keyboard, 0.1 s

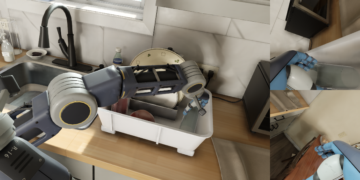R -84 290 148, 0 100 0, 96 0 -28, 81, tips 13 -10 103, 18 89 104, 3 90 105, -11 90 102. L 260 456 611, -9 96 25, -84 6 -54, 65, tips 13 -1 105, 18 -78 105, 3 -78 105, -10 -78 102. Camera 598, 5 54 84, 100 -10 0

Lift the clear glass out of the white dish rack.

L> f1 s1 x7 thumb 0 -3 0 index 0 3 0 middle 0 3 0 ring 0 3 0
